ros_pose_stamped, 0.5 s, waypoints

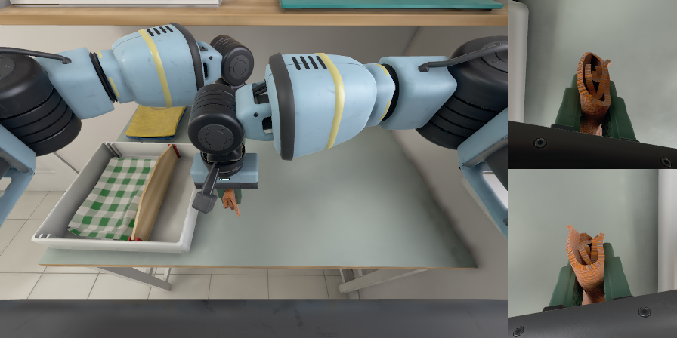R 407 48 907, 0 0 -100, 0 100 0, 18. L 591 44 906, 0 0 -100, -1 -100 0, 18. Base. Head 0 52. Camera 199 -1 1277, 61 0 -79, 0 -100 0
right_pose: {position: {x: 0.4071, y: 0.0481, z: 0.9072}, orientation: {x: -0.002, y: -1.000, z: 0.000, w: 0.001}}
right_gripper: {position: 0.0185}
left_pose: {position: {x: 0.5906, y: 0.0443, z: 0.9056}, orientation: {x: -1.000, y: 0.007, z: -0.001, w: 0.000}}
left_gripper: {position: 0.0179}
base: {forward: 0.0000, left: 0.0000, turn_left: 0.000}
head: {pan: 0.000, tilt: 0.909}

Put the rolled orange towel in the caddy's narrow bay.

right_pose: {position: {x: 0.4065, y: 0.0484, z: 0.9074}, orientation: {x: -0.003, y: -1.000, z: 0.000, w: 0.001}}
right_gripper: {position: 0.0145}
left_pose: {position: {x: 0.5899, y: 0.0449, z: 0.9061}, orientation: {x: -1.000, y: 0.008, z: -0.002, w: 0.000}}
left_gripper: {position: 0.0153}
base: {forward: -0.0032, left: 0.0752, turn_left: 0.000}
head: {pan: 0.008, tilt: 0.909}
